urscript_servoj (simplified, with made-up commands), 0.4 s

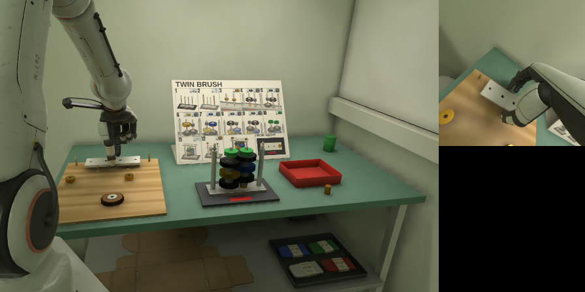R joints -46 23 108 27 16 -43, 471 491 45, 0 0 -100, 54 84 0, 68, tips 21 22 177, 34 111 178, 9 111 178, -14 57 94, -30 55 85. Torso joints 470. Base. Camera 8 -399 459, 69 63 -36, 69 -72 5
servoj([-0.7975, 0.4088, 1.8867, 0.4699, 0.2793, -0.7582])
rq_move(128)
set_thumb([0.021, 0.022, 0.177])
set_index([0.034, 0.111, 0.178])
set_middle([0.009, 0.111, 0.178])
set_ring([-0.014, 0.057, 0.094])
set_little([-0.030, 0.055, 0.085])
set_torso([0.470])
set_base([0.000, 0.000, 0.0000])

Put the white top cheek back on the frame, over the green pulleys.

servoj([-0.7983, 0.4251, 1.8932, 0.5253, 0.2571, -0.7991])
rq_move(138)
set_thumb([0.021, 0.024, 0.177])
set_index([0.034, 0.108, 0.178])
set_middle([0.009, 0.110, 0.177])
set_ring([-0.015, 0.057, 0.094])
set_little([-0.030, 0.056, 0.084])
set_base([0.000, 0.000, 0.0002])
